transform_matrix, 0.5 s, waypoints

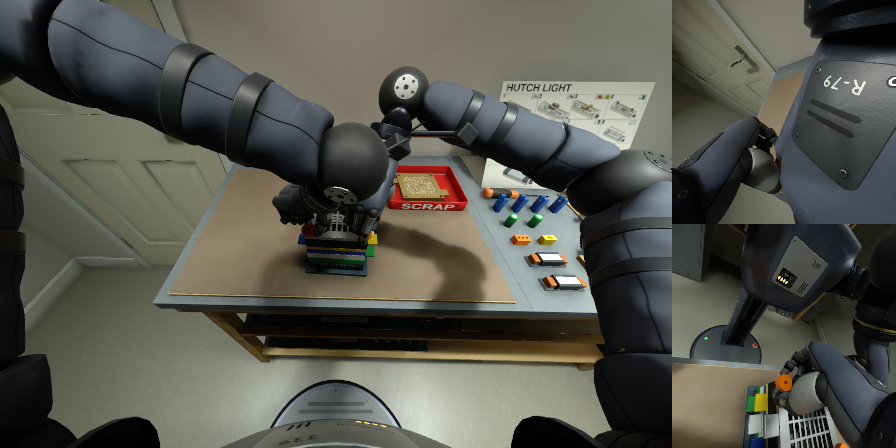R 398 -62 150, 0 0 -100, -86 50 0, 9, tips 15 32 124, 16 69 126, 6 44 75, -10 41 66, -21 39 60. L 406 42 151, 1 0 -100, -77 -64 0, 5, tips 17 -35 122, 16 -65 124, 7 -43 65, -10 -40 58, -21 -40 53. Base. Head 0 48. Camera 130 0 465, 67 0 -74, 0 -100 0
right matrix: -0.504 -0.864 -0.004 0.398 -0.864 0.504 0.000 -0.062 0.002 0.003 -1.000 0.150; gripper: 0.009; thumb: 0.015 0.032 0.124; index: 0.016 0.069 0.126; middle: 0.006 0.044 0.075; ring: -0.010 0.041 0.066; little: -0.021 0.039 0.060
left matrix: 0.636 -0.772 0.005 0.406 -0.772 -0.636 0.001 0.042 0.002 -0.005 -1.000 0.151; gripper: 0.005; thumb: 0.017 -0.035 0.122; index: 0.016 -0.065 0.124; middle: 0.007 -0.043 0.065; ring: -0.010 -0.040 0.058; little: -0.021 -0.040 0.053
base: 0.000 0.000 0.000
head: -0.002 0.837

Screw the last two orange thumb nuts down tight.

right matrix: -0.999 0.031 0.009 0.399 0.031 1.000 0.003 -0.062 -0.009 0.003 -1.000 0.150; gripper: 0.000; thumb: 0.016 0.041 0.121; index: 0.017 0.060 0.123; middle: 0.006 0.044 0.069; ring: -0.010 0.041 0.061; little: -0.020 0.039 0.055
left matrix: -0.378 -0.926 -0.003 0.403 -0.926 0.378 -0.001 0.041 0.002 0.002 -1.000 0.151; gripper: 0.000; thumb: 0.015 -0.042 0.121; index: 0.017 -0.056 0.123; middle: 0.007 -0.044 0.063; ring: -0.011 -0.043 0.056; little: -0.021 -0.041 0.051
base: 0.000 0.000 0.001
head: -0.003 0.837
